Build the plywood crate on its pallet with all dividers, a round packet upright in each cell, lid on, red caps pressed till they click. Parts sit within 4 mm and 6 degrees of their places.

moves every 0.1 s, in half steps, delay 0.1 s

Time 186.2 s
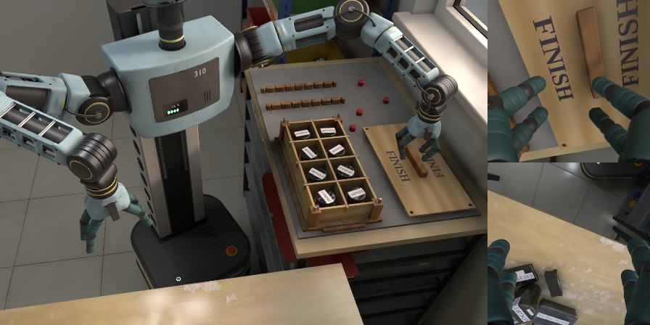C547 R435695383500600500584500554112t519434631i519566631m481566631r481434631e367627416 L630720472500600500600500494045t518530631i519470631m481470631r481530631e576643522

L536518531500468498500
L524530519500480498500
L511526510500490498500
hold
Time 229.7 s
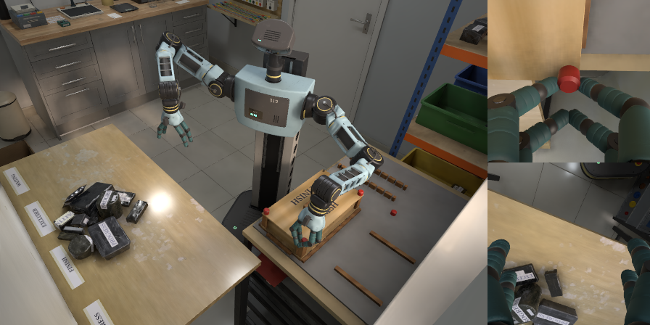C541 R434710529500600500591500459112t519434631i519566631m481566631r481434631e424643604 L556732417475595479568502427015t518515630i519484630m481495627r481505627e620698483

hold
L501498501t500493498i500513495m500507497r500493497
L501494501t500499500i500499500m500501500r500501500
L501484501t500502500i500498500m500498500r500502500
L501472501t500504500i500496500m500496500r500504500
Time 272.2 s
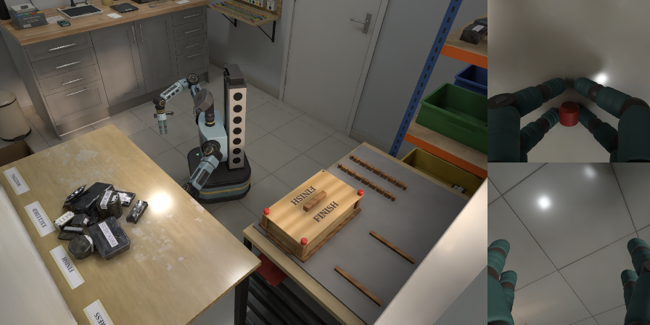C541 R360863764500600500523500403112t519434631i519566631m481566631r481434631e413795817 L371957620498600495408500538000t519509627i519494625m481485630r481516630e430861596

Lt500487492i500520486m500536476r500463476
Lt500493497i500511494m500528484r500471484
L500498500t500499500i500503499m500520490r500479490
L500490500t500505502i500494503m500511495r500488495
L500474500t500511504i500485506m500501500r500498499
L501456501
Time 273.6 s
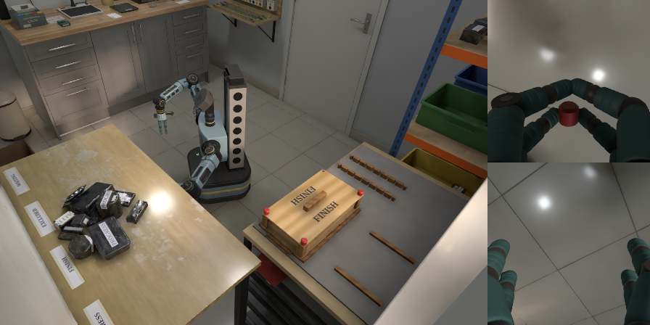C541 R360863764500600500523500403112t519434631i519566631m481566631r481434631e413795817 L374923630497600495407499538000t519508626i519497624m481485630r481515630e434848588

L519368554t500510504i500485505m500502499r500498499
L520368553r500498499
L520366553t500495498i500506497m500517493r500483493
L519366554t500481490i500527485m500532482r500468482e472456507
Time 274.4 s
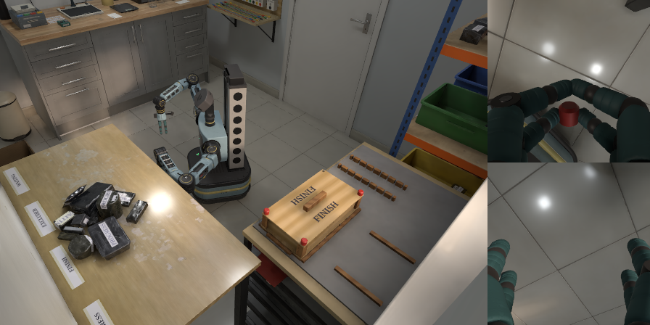C541 R360863764500600500523500403112t519434631i519566631m481566631r481434631e413795817 L380882646497600495408499538000t519507625i519498623m481486630r481515630e429836589

L514412536t500501501i500499501m500517493r500483493
L509442524t500507503i500490504m500507497r500492497
Lt500511504i500485506m500502500r500498500
Lt500509503i500487505
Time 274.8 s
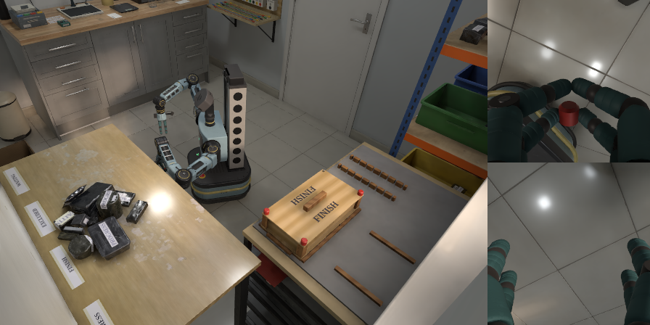C541 R360863764500600500523500403112t519434631i519566631m481566631r481434631e413795817 L382868652497600495408499538002t519511628i519493625m481484630r481516630e424830592

L501496501t500495498i500507497m500518493r500483493
Lt500480490i500527484m500533481r500467481
Lt500473484i500536474m500540471r500459471
Lt500482490i500526482m500539473r500461473
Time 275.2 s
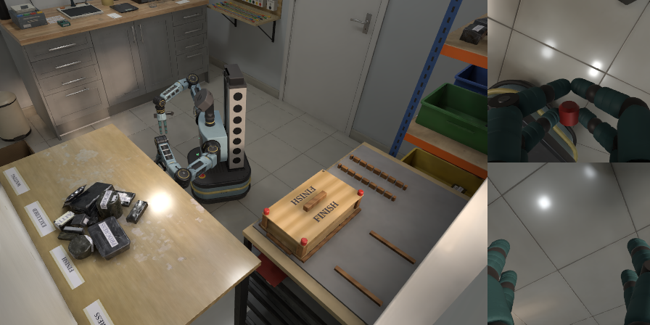C541 R360863764500600500523500403112t519434631i519566631m481566631r481434631e413795817 L382867652498600495408500538000t519507626i519497624m481485630r481516630e423830592

R501496501 L500496500t500488494i500517489m500534478r500465478
R501490501e500492500 L500490500t500494497i500509495m500527485r500472485e499486501
R503480500e500482500 L500480500t500500501i500501500m500518491r500481491e499476501
R501470499e499470499 L501470501t500506503i500492504m500509497r500490497e500468500
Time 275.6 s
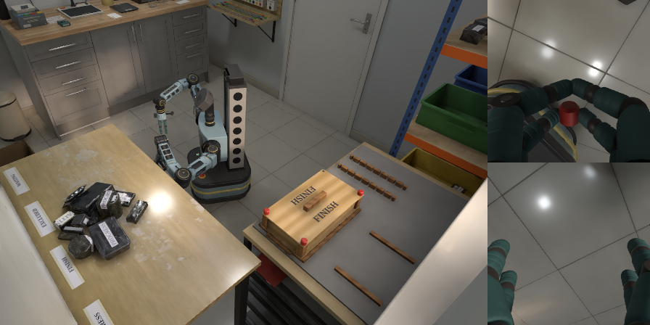C541 R360862764500600500523500403112t519434631i519566631m481566631r481434631e413795818 L382866652498600495408500538000t519508626i519497623m481486630r481516630e423829592

R501460499e499460499 L503462500t500511504i500485506m500501499r500498499e500460500
R500452500e499452499 L501452499t500508503i500488505m500504499r500496499e499454501
R500442500e500446500 L500442500t500494497i500507496m500519491r500481491e499446501
R500436500e501444499 L500436500t500480490i500527484m500533481r500467481e497442503
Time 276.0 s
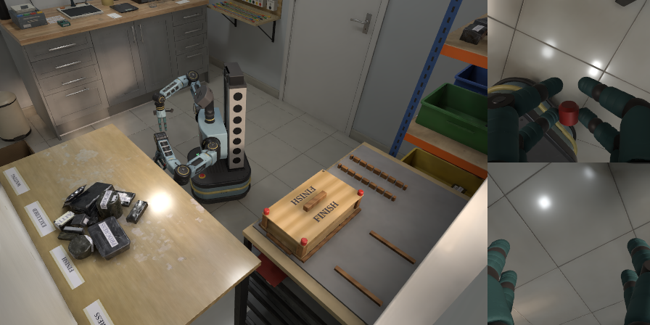C541 R360856764500600500523500403112t519434631i519566631m481566631r481434631e413789817 L382859652498600495408500538015t519517630i519486629m481484630r481517631e423823592

R501438501e501446499 L500440500t500475485i500534475m500540472r500460472e499444501
R501444501e500448500 L501444499t500483490i500524482e499448501
R501444501e500446500 L503444500t500489494i500517489m500534478r500465478e499448501
R501444499e499444499 L501444501t500495497i500509495m500527485r500473485e499446501
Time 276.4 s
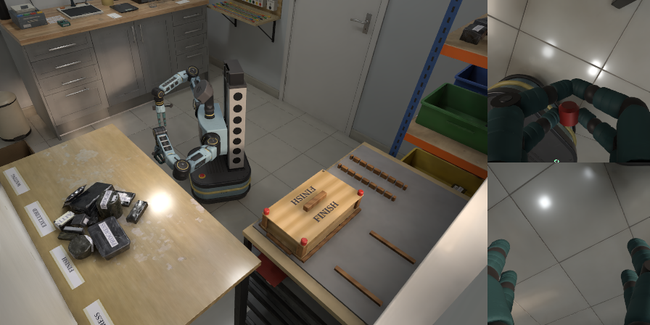C541 R360844764500600500523500403112t519434631i519566631m481566631r481434631e413778817 L382848652498600495408500538000t519507625i519498623m481485630r481515630e423812592

R501446499e499444499 L501446501t500501501i500501500m500518492r500481492e499446501
R501446499e499446499 L500446500t500507503i500491504m500509497r500491497e499446501
R501448501e499448499 L501448499t500511504i500484506m500502499r500498499e500448500
R501448501e499448499 L501448499i500486505m500502499r500498499e500448500
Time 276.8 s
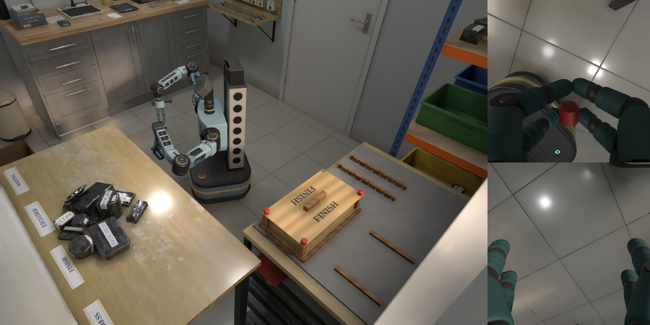C541 R360836764500600500523500403112t519434631i519566631m481566631r481434631e413771817 L382840652498600495408500538002t519511628i519494625m481485630r481516630e423805593

R501446501e500448500 L501446499t500498500i500502500m500513495r500487495e499448501
R501446499e499448499 L500448500t500482492i500523487m500529484r500471484e499448501
R501448499e499448499 L501448501t500473485i500537475m500540472r500459472e499450501
R500448500e499448499 L501448501t500479487i500529478e499450501
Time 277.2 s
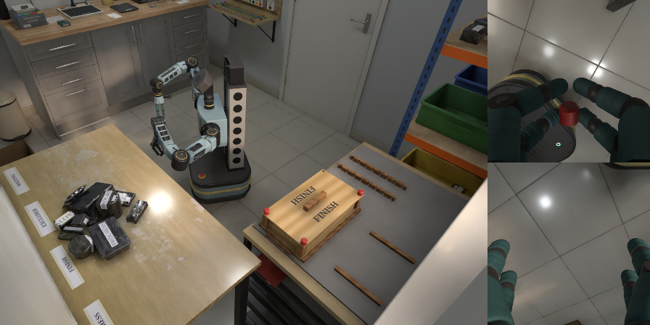C541 R360828764500600500523500403112t519434631i519566631m481566631r481434631e414763817 L382832652498600495408500538000t519508626i519496624m481485630r481516630e423796592

R500448500e499448499 L503448500t500488493i500517488m500534478r500465478e499450501
R501448501e497450500 L501450499t500494497i500509495m500527485r500473485e500450500
R503446500e499448501 L501446499t500500501i500501500m500519492r500481492e500446500
R503448500e497446500 L500448500t500506503i500492504m500509497r500491497e499446501
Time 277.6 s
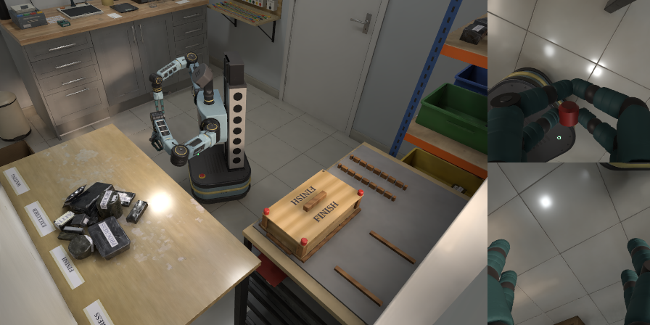C541 R360819764500600500523500403112t519434631i519566631m481566631r481434631e413754817 L382823652498600495408500538000t519508626i519497623m481485630r481515630e423788593

R501446499e499444499 L500446500t500511505i500485506m500502500r500498500e499444501
R500444500e499444499 L501446501t500509503e499446501
R500444500e499444499 L503444500t500499500i500499501m500511496r500489496e499446501
R501444501e499444499 L503444500t500484492i500521489m500527486r500473486e499446501
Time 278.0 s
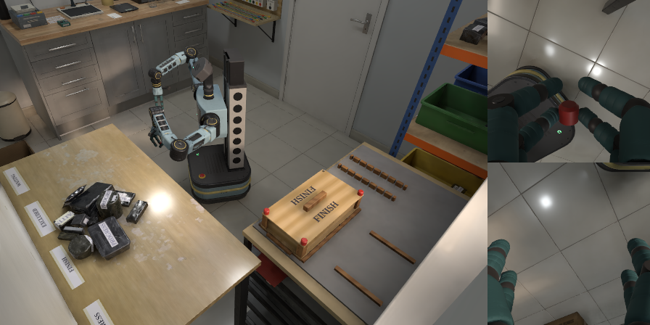C541 R360810764500600500523500403112t519434631i519566631m481566631r481434631e413745817 L382814652498600495408500538016t519517630i519485629m481484631r481517631e423778593

R503444500e499444499 L501444499t500474485i500536476m500540473r500460473e500444500
R503444500e499444499 L501444499t500479487m500540472r500460472e499444501
R501442499e499444499 L500442500t500488493i500519487m500535477r500465477e499444501
R501444499e499444499 L500444500t500494498i500510494m500528485r500472485e499446501
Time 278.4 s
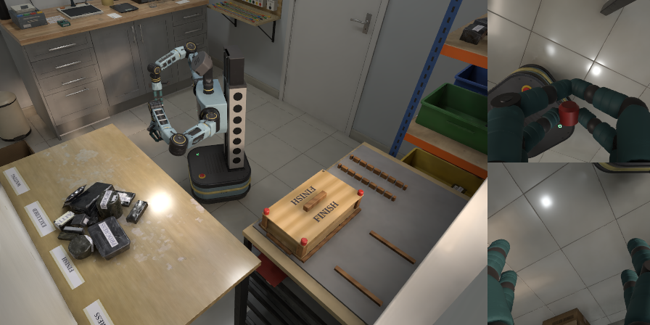C541 R360801764500600500523500403112t519434631i519566631m481566631r481434631e413736817 L382805652498600495408500538000t519507625i519497623m481486630r481515630e423769592

R500444500e499446499 L501444501t500500501i500502499m500519491r500480491e499446501
R501446501e500446500 L503446500t500506503i500493503m500510496r500490496e500448500
R501452501e497448500 L503452500t500511504i500485506m500502499r500498499e500448500
R503460500e497448500 L501460499t500509503i500488505m500504499r500496499e501452499
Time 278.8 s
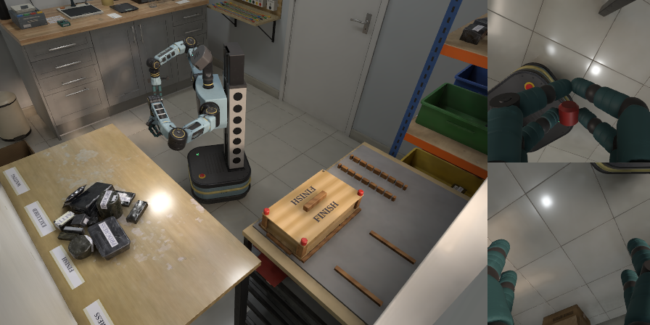C541 R360791764500600500523500403112t519434631i519566631m481566631r481434631e413725817 L382795652498600495408500538005t519512628i519492626m481484630r481516630e423758592

R503470500e496460499 L501470499t500495498i500507497m500519492r500481492e500462500
R501478499e497474500 L501480499t500480490i500527484m500533481r500467481e500476500
Lt500474485i500535475m500540472r500460472
Lt500483490i500524483m500539473r500461473
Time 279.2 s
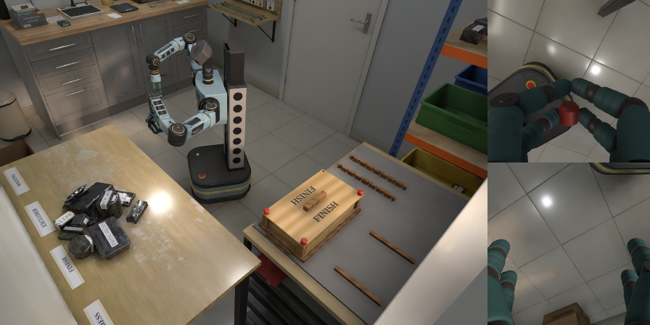C541 R360787764500600500523500403112t519434631i519566631m481566631r481434631e413720818 L382791652498600495408500538000t519507626i519497624m481485630r481515630e423754592

Lt500489494i500516489m500534479r500466479
Lt500495497i500508495m500526486r500474486
Lt500501500i500499500m500518492r500482492
Lt500507503i500490504m500508497r500492497
Lt500511504i500485506m500502499r500498499
R503496500 L501496501t500508504i500488505m500504499r500496499
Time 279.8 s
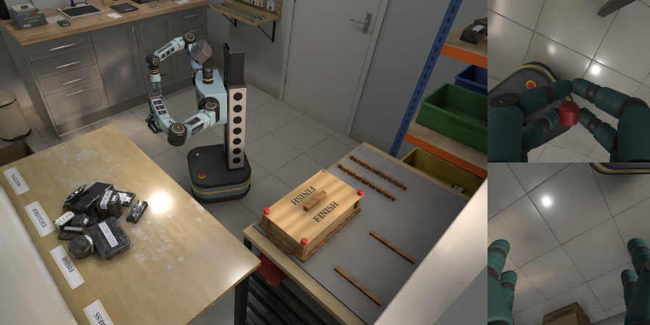C541 R360787764500600500523500403112t519434631i519566631m481566631r481434631e413719818 L382791652498600495408500538000t519510627i519495624m481485630r481516630e423753592

R503490500e500490500 L501488501t500492497i500510495m500521490r500479490e499490501
R501480501e499480499 L503480500t500478488i500530481m500536478r500464478e499482501
R501470501e499470499 L501470499t500474485i500535476m500540472r500460472e500470500
R501460501e499460499 L501460499t500484491i500523484m500539473r500461474e500460500
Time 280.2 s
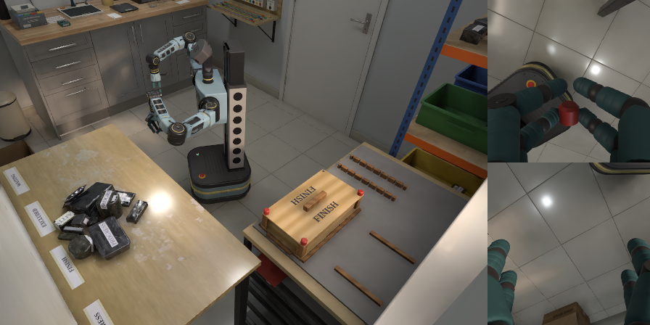C541 R360786764500600500523500403112t519434631i519566631m481566631r481434631e413718818 L382790652498600495408500538000t519508626i519496624m481485630r481515630e423752592

R503450500e499452499 L501450499t500491495i500513492m500532481r500468481e499452501
R501442499e499444499 L503440500t500497499i500505497m500524488r500476488e499446501
R501432499e500440497 L503434500t500503502i500496502m500515494r500485494e497440503
R501434499e501440499 L501434501t500509504i500488505m500506498r500494498e497440503
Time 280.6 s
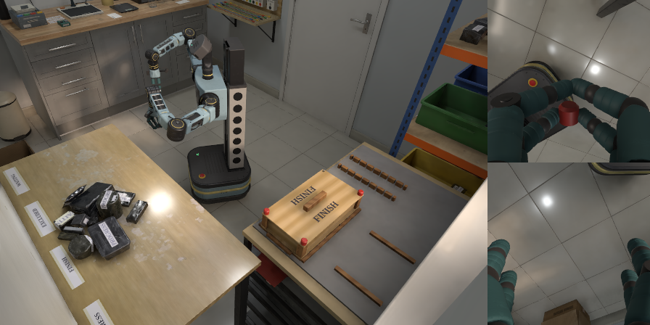C541 R360778764500600500523500403112t519434631i519566631m481566631r481434631e413711818 L382782652498600495408500538000t519508626i519497623m481485630r481515630e423744592

R503438500e501444499 L500440500t500511504i500485506m500502499r500498499e499442501
R501444501e500446500 L500444500t500503501i500495503m500509497r500491497e499446501
R501446501e499446499 L503446500t500488494i500516492m500525487r500475488e499448501
R501444501e499446499 L503444500t500475487i500533479m500538475r500462476e499448501
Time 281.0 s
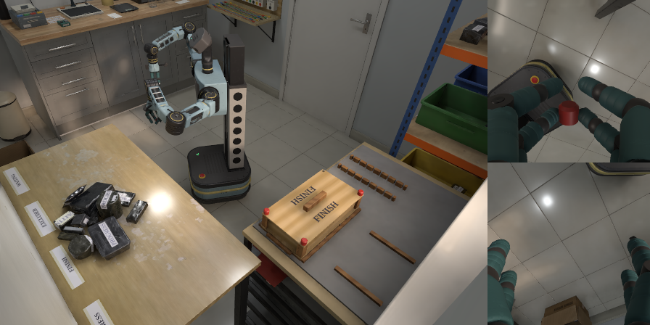C541 R360767764500600500523500403112t519434631i519566631m481566631r481434631e413699817 L382770652498600495408500538013t519516629i519487628m481484631r481516630e423732593

R503446500e499446499 L503446500t500477487i500531478m500540472r500460473e499448501
R503444500e499446499 L501444499t500485491i500522484m500539473r500461473e499446501
R501446499e499446499 L501446499t499490494i500515490m500533479r500466479e499446501
R501448499e499448499 L501448499t499495497i500507495m500526486r500474486e499448501
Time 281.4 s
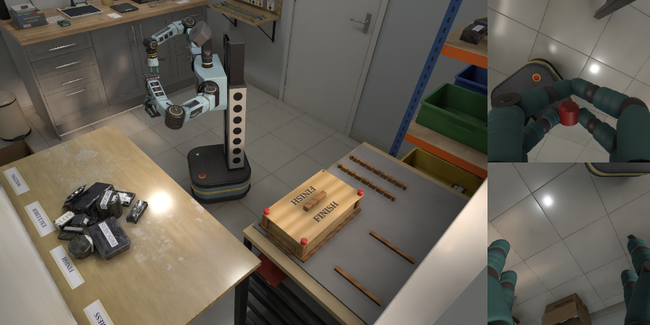C541 R360757764500600500523500403112t519434631i519566631m481566631r481434631e414690817 L382761652498600495408500538000t519507626i519498623m481485630r481515630e423724592

R503448500e499450499 L503450500t500502501i500499500m500517492r500483492e499450501
R503448500e499450499 L503450500t500508503i500490504m500508497r500492497e499450501
R503448500e499450499 L503448500t500511505i500485506m500502500r500498500e499450501
R501448501e499450499 L501448501t500508503i500487505e499450501
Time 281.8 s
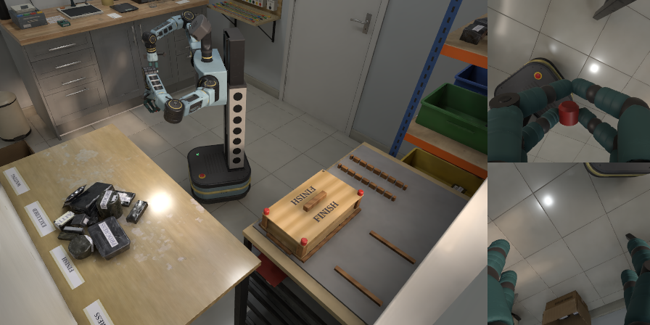C541 R360750764500600500523500403112t519434631i519566631m481566631r481434631e414684817 L382754652498600495408500538000t519510627i519495624m481485630r481516630e423717592

R501452501e497450500 L500452500t500494498i500506498m500517493r500483493e499452501
R500450500e497446500 L500450500t500480490i500527485m500532481r500468481e499448501
R501446499e499444499 L503446500t500473485i500536475m500540471r500460471e500446500
R503446500e499446499 L503446500t500481489i500527481e500446500
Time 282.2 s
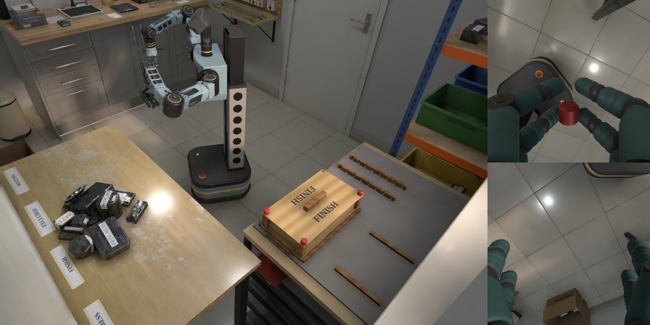C541 R360741764500600500523500403112t519434631i519566631m481566631r481434631e413673817 L381745652498600495408500538000t519507626i519497624m481485630r481515630e423707593

R503446500e499446499 L503446500t500489494i500516489m500533479r500467479e499448501
R503446500e499446499 L503446500t500495498i500508496m500526487r500475487e499448501
R503446500e499446499 L503446500t500501501i500499501m500517493r500483493e499448501
R503446500e499446499 L501446499t500507503i500490504m500508497r500493497e499448501
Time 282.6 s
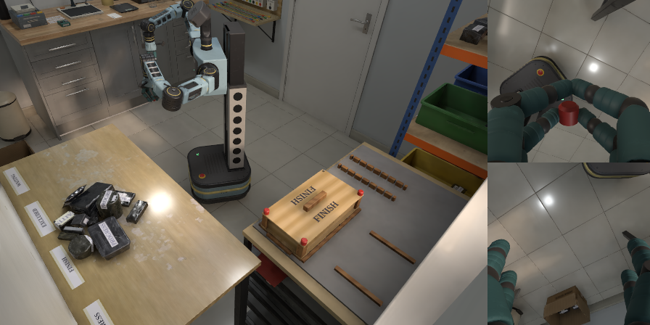C541 R360732764500600500523500403112t519434631i519566631m481566631r481434631e413664817 L382736652498600495408500538000t519508626i519497624m481485630r481515630e423698593

R503446500e499446499 L501446499t500510504i500486505m500502499r500498499e499446501
R503446500e499446499 L501446499r500498499e499446501
R501446499e499446499 L503446500t500497499i500504498m500514494r500485494e499446501
R501446499e499448499 L503448500t500482492i500524487m500530484r500470484e499448501
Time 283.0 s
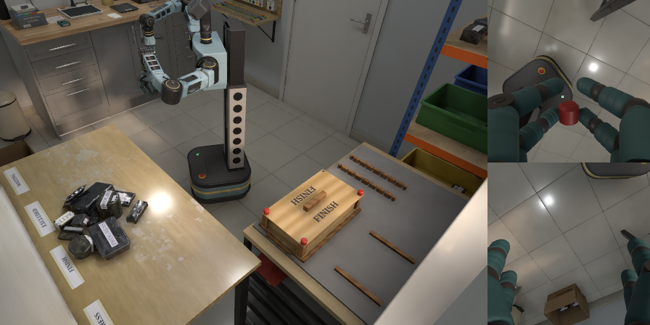C541 R360724764500600500523500403112t519434631i519566631m481566631r481434631e414658817 L382728652498600495408500538014t519516630i519486628m481484630r481517630e423691592

R503448500e499450499 L503450500t500473485i500536475m500540472r500460472e499450501
R503452500e497450500 L503452500t500480488i500528480e499452501
R503456500e494450500 L503456500t500488493i500517489m500535478r500465478e500452500
R501464501e494456500 L503464500t500494497i500509495m500527485r500473486e500458500
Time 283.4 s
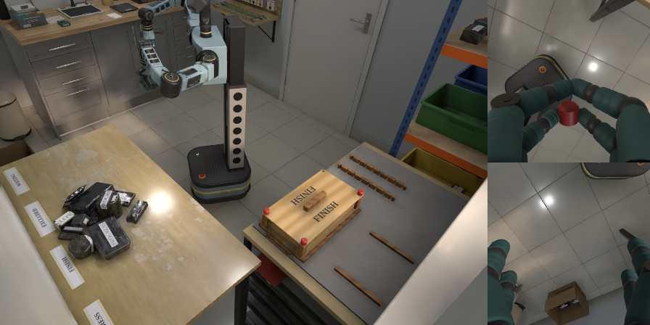C541 R360716764500600500523500403112t519434631i519566631m481566631r481434631e414649817 L382720652498600495408500538000t519507626i519498623m481485630r481515630e423683592

R503476500e496468499 L501476499t500499500i500501500m500519492r500481492e500470500
R503486500 L501486499t500506503i500492504m500510497r500491497
Lt500511504i500485506m500502500r500498500
Lt500509503
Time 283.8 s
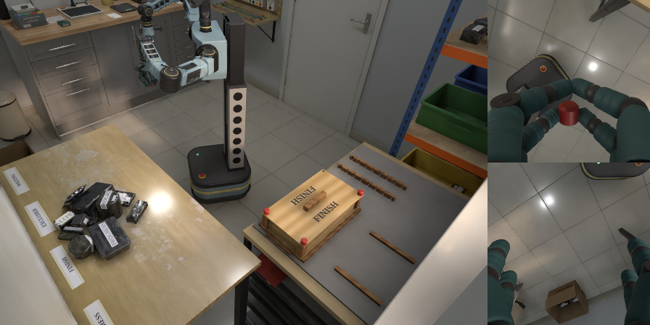C541 R360711764500600500523500403112t519434631i519566631m481566631r481434631e413643818 L382715652498600495408500538000t519509627i519496624m481485630r481516630e423677592

Lt500497499i500503499m500515494r500485494
Lt500483492i500523487m500530484r500470484
Lt500474485i500536475m500540472r500460472
Lt500480488i500528480r500461473
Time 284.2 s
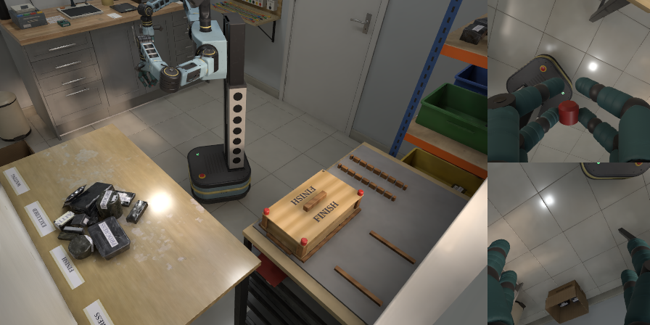C541 R360711764500600500523500403112t519434631i519566631m481566631r481434631e413643818 L382715652498600495408500538000t519508626i519496624m481485630r481515630e423677592

Lt500489494i500516490m500534479r500467479 B500501501
Lt500495498i500508496m500526486r500475487 B501505506
Lt500501501i500499501m500517493r500483493 B502512514
Lt500507503i500490504m500508497r500493497 B502518523
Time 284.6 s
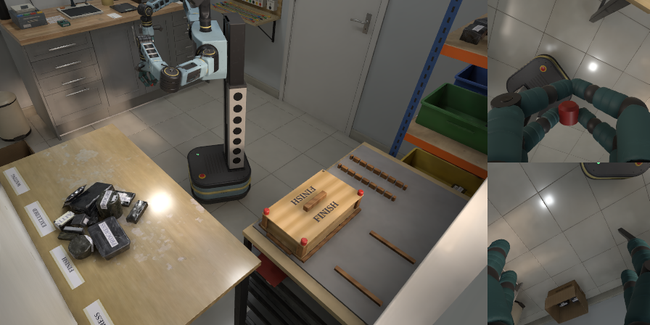C541 R359711762500600500524500403112t519434631i519566631m481566631r481434631e411643814 L382714650498600495407500537000t519508626i519497624m481485630r481515630e426677589

Lt500510504i500485506m500502499r500498499 B503525531
Lt500506502i500491503m500507497r500493497 B503531538
Lt500492496i500510495m500521490r500479490 B504536545
Lt500479489i500529482m500535479r500465479 B504541552
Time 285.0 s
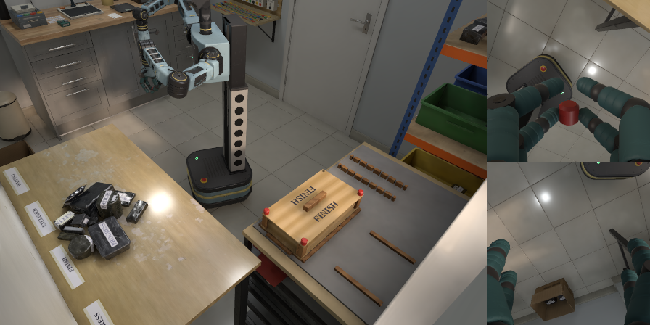C541 R356711739500600500534500406112t519434631i519566631m481566631r481434631e402643795 L390715630498600495404500528014t519516630i519486628m481484630r481516630e442677573

Lt500476486i500533477m500540472r500460473 B505546558
Lt500486492i500522485m500537475r500462475 B505551563
Lt500492496i500513493m500530483r500470483 B505555568
Lt500498499i500504498m500522489r500478489 B504559573
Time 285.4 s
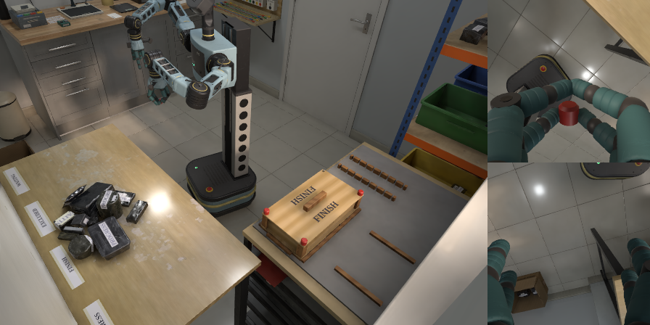C541 R356711705500600500548500412112t519434631i519566631m481566631r481434631e393643770 L406715602499600495401500512000t519507626i519497623m481485630r481515630e463677555

Lt500504502i500495502m500513495r500487495 B504562577
Lt500510504i500487505m500504499r500497499 B505564579
Lt500510504i500486505m500502499r500498499 B505565581
Lt500498500i500502500m500516494r500485494 B505566583
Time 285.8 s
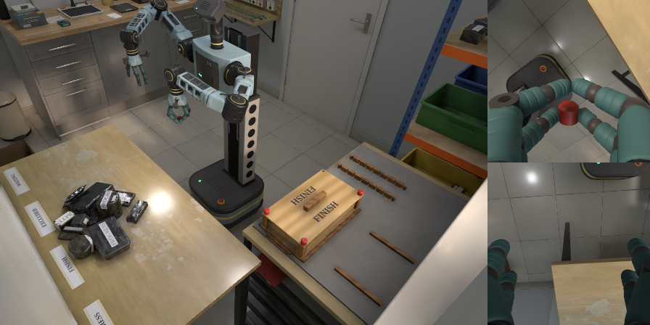C541 R366711653500600500567500425112t519434631i519566631m481566631r481434631e387643726 L438715565500600495401500490002t519511628i519493625m481484630r481516630e503677533

Lt500483491i500523487m500531482r500469483 B505567584
Lt500474485i500535476m500540472r500459473 B505567583
Lt500481488i500527480r500460472 B505566582
Lt500489494i500516489m500533479r500466479 B505565580
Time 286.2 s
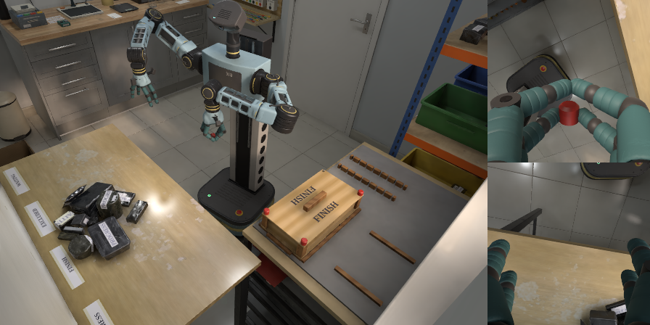C541 R393711596500600501585500447112t519434631i519566631m481566631r481434631e394643666 L486715531502600495407500462000t519507625i519497623m481485630r481515630e565677518

Lt500495498i500508495m500526486r500474486 B504563578
Lt500501501i500499500m500517492r500482492 B504560574
Lt500507503i500491504m500508497r500492497 B505556570
Lt500511504i500485506m500502499r500498499 B505552565
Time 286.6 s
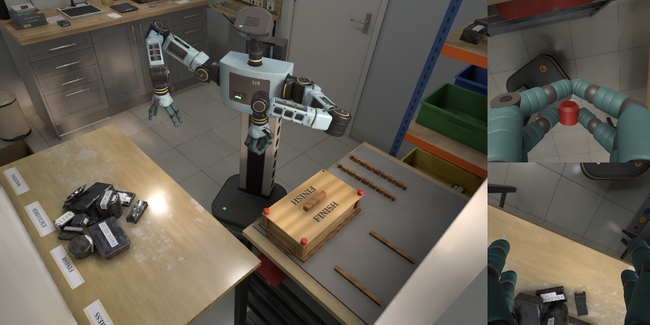C541 R427711556500600501595500468112t519434631i519566631m481566631r481434631e411643625 L533715515503600496419500442000t519509627i519496624m481485630r481515630e611677519

Lt500506503i500492504m500508498r500493498 B504548560
Lt500491496i500512494m500524489r500477489 B504544554
Lt500477487i500531479m500537476r500463476 B504539548
Lt500476485i500533476m500540471r500460472 B504533541
